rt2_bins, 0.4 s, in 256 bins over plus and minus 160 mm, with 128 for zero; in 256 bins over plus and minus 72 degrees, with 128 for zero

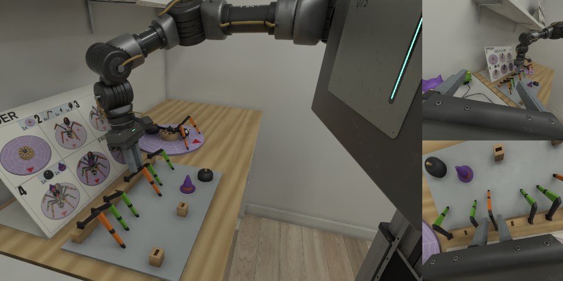R 555 -227 99, -21 3 -98, 18 98 0, 20. L 545 293 306, 51 -85 -15, -86 -51 -4, 110. Base. Camera 316 362 485, 5 -90 -44, -100 -8 5

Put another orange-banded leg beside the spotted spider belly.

0 128 128 114 128 128 128 208 128 128 128 128 128 128 0 128 128 128
